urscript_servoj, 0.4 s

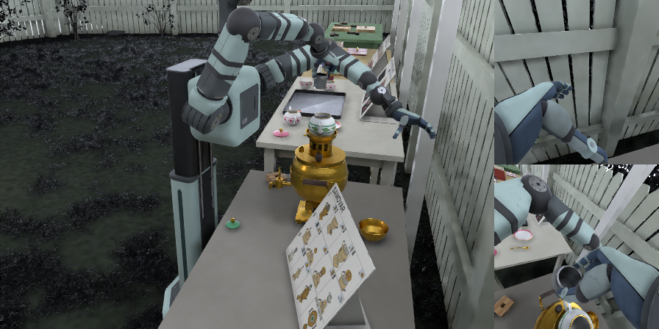R joints 155 2 68 99 12 -30 10, 320 198 1215, -33 28 -90, 70 71 -3, 29, tips 13 9 105, 13 64 106, 5 38 53, -8 37 47. L joints 121 48 42 94 10 7 -7, 655 211 1030, 31 -66 -69, -93 -35 -8, 81, tips 12 24 96, 18 -102 96, 4 -103 97, -10 -104 94. Torso joints 732. Base. Camera 743 -1301 1611, -39 81 -44, 90 43 0
servoj([2.7132, 0.0408, 1.1841, 1.7245, 0.2099, -0.5299, 0.1750]) # right
rq_move(163) # right
set_thumb([0.013, 0.009, 0.105]) # right
set_index([0.013, 0.064, 0.106]) # right
set_middle([0.005, 0.038, 0.053]) # right
set_ring([-0.008, 0.037, 0.047]) # right
servoj([2.1135, 0.8323, 0.7327, 1.6367, 0.1722, 0.1273, -0.1296]) # left
rq_move(0) # left
set_thumb([0.012, 0.024, 0.096]) # left
set_index([0.018, -0.102, 0.096]) # left
set_middle([0.004, -0.103, 0.097]) # left
set_ring([-0.010, -0.104, 0.094]) # left
set_torso([0.732])
set_base([0.000, 0.000, 0.0000])

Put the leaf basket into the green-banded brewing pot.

servoj([2.7138, 0.0395, 1.1847, 1.7237, 0.2104, -0.5303, 0.1756]) # right
rq_move(211) # right
set_thumb([0.013, 0.021, 0.104]) # right
set_index([0.013, 0.052, 0.104]) # right
servoj([2.1137, 0.8340, 0.7324, 1.6379, 0.1712, 0.1279, -0.1305]) # left
set_thumb([0.012, 0.025, 0.096]) # left
set_middle([0.004, -0.104, 0.097]) # left
set_ring([-0.010, -0.103, 0.095]) # left
set_base([0.001, 0.005, -0.1854])
